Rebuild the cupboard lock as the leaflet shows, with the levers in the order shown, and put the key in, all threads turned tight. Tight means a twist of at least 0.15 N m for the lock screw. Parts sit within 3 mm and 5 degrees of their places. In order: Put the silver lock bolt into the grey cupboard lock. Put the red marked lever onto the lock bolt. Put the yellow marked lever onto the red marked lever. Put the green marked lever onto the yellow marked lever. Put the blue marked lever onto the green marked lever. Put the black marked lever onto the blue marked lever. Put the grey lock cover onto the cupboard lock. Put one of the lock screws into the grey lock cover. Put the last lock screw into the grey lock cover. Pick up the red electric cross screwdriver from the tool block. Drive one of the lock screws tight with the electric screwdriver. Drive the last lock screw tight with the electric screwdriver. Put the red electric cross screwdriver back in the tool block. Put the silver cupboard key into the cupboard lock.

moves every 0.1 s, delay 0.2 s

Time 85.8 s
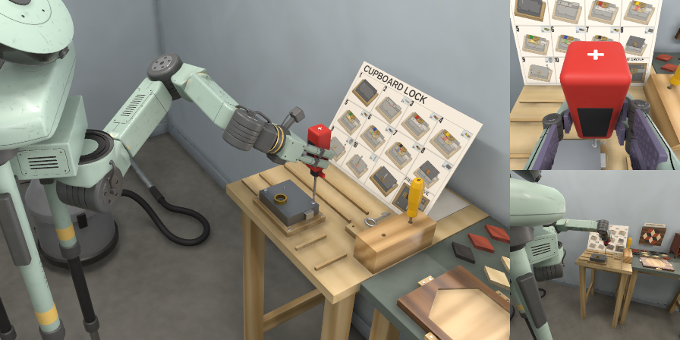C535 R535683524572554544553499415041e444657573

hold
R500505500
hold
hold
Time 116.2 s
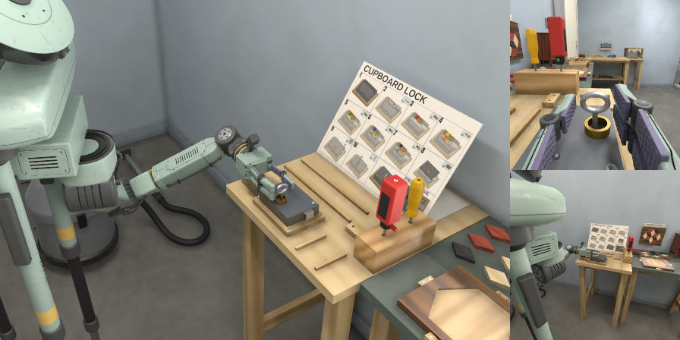C535 R513712529554501416416499446046e400748563

R483486527
R482475528
R485466523
R489462516
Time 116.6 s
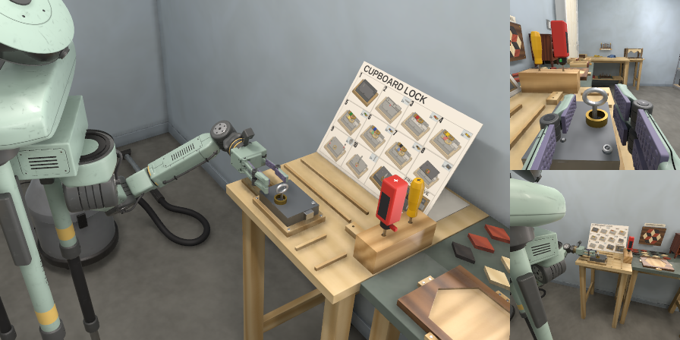C535 R508708538554501416416499446046e396744566

R493466511e499479515
R495475508
R498487504
hold
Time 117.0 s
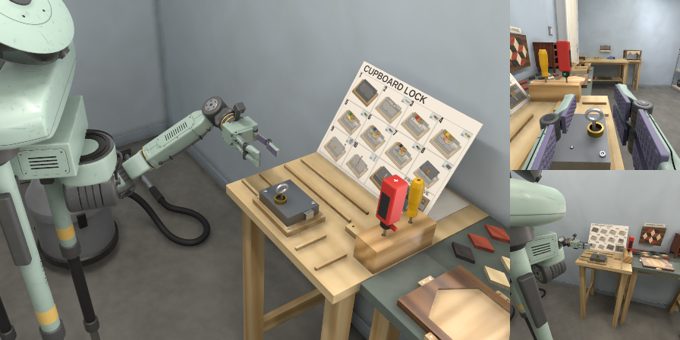C535 R503694545554502416416499446046e396736572

hold
R500500500
hold
hold
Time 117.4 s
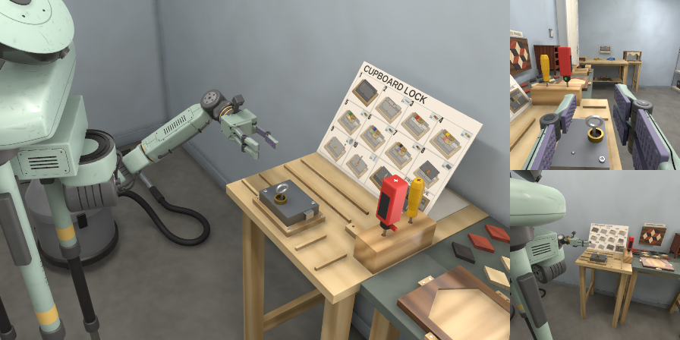C535 R503692545554501416416499446046e396736572

hold
hold
hold
hold
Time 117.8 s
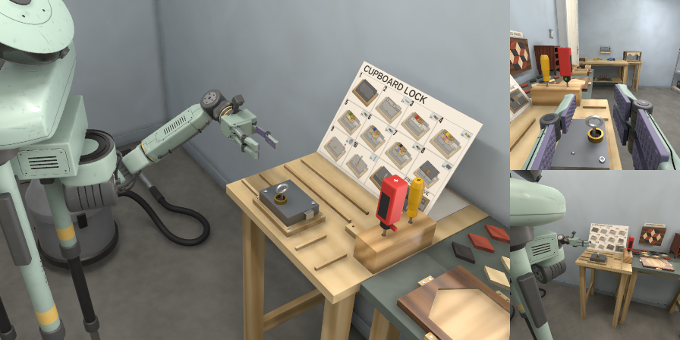C535 R503691545554501416416499446046e396736572

hold
